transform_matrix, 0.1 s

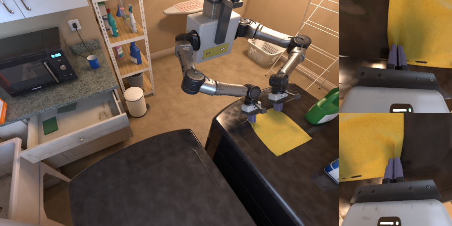R 609 -78 287, 50 -1 -87, -1 -100 0, 2. L 611 119 287, 50 0 -87, 0 -100 0, 2. Base. Camera 944 -729 1088, -57 24 -78, 42 91 -3
right matrix: 0.866 -0.007 0.500 0.609 -0.004 -1.000 -0.007 -0.078 0.500 0.004 -0.866 0.287; gripper: 0.002
left matrix: 0.865 -0.005 0.501 0.611 -0.003 -1.000 -0.004 0.119 0.501 0.002 -0.865 0.287; gripper: 0.002
base: 0.000 0.000 0.000

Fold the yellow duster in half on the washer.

right matrix: 0.866 -0.006 0.500 0.605 -0.004 -1.000 -0.006 -0.077 0.500 0.003 -0.866 0.327; gripper: 0.000
left matrix: 0.865 -0.005 0.502 0.607 -0.003 -1.000 -0.005 0.119 0.502 0.003 -0.865 0.329; gripper: 0.000
